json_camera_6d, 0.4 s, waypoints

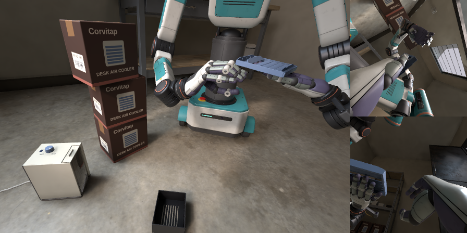R 162 -87 430, 90 36 -26, 6 -67 -74, 39, tips 15 20 122, 21 74 123, 4 74 123, -12 75 120, -28 77 107. L 313 -166 426, -30 -85 -42, 79 2 -61, 27, tips 55 -104 74, 27 -141 92, 5 -150 97, -18 -142 92, -40 -121 80. Camera 575, 5 -87 -49
{"right": {"position": [0.162, -0.087, 0.430], "rotation": [0.441, -0.644, 0.624, 0.059, -0.673, -0.737], "gripper": 0.039, "thumb": [0.015, 0.020, 0.122], "index": [0.021, 0.074, 0.123], "middle": [0.004, 0.074, 0.123], "ring": [-0.012, 0.075, 0.120], "little": [-0.028, 0.077, 0.107]}, "left": {"position": [0.313, -0.166, 0.426], "rotation": [-0.527, 0.521, -0.672, 0.795, 0.021, -0.607], "gripper": 0.027, "thumb": [0.055, -0.104, 0.074], "index": [0.027, -0.141, 0.092], "middle": [0.005, -0.150, 0.097], "ring": [-0.018, -0.142, 0.092], "little": [-0.040, -0.121, 0.080]}}

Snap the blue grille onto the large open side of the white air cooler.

{"right": {"position": [0.187, -0.178, 0.508], "rotation": [0.070, -0.529, 0.846, 0.079, -0.842, -0.533], "gripper": 0.039, "thumb": [0.015, 0.020, 0.122], "index": [0.021, 0.074, 0.123], "middle": [0.004, 0.074, 0.123], "ring": [-0.012, 0.075, 0.119], "little": [-0.028, 0.076, 0.108]}, "left": {"position": [0.313, -0.166, 0.426], "rotation": [-0.527, 0.521, -0.672, 0.795, 0.021, -0.607], "gripper": 0.027, "thumb": [0.055, -0.104, 0.074], "index": [0.027, -0.141, 0.092], "middle": [0.005, -0.149, 0.098], "ring": [-0.018, -0.141, 0.093], "little": [-0.040, -0.120, 0.080]}}
